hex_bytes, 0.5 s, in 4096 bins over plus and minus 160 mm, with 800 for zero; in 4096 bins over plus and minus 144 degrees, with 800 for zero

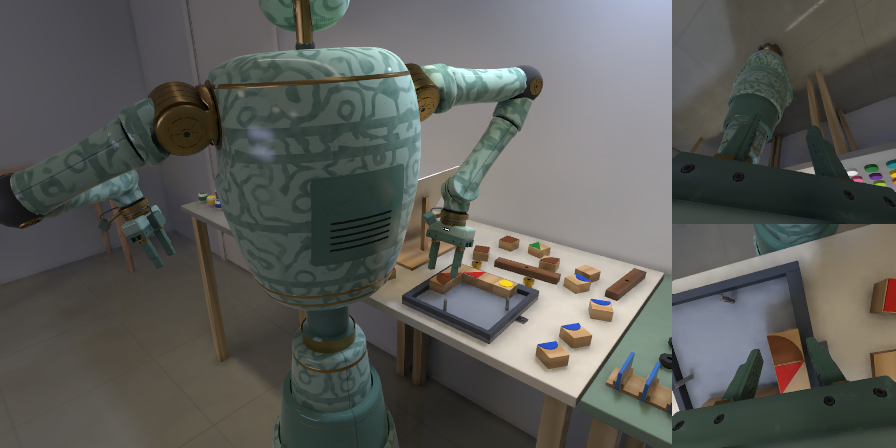R 254 557 1018, -20 96 -19, -69 0 72, 55. L -452 486 1002, 34 94 -2, 7 0 100, 58. Base. Camera 628, -2 38 92, 100 4 0

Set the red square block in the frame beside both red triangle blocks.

7FF8027F580080080080280080080080080080078C7E37EB7ED
